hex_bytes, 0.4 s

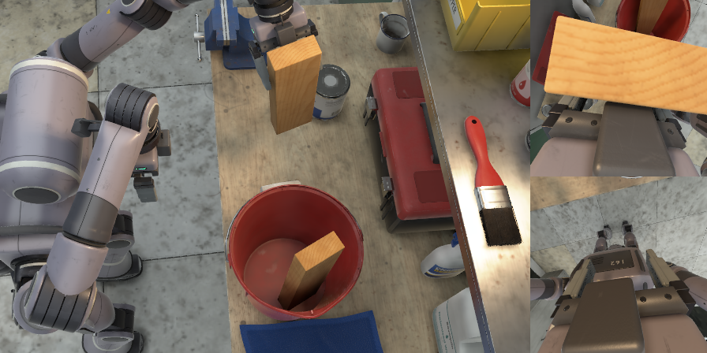R -141 966 438, 0 100 0, 10 0 -100, 94. L 113 961 646, 30 86 -40, -92 16 -36, 93. Camera 1449, 6 91 41, 100 -7 0

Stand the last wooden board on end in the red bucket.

800800800800800800000B7BA0F58286DB1C66B6CF
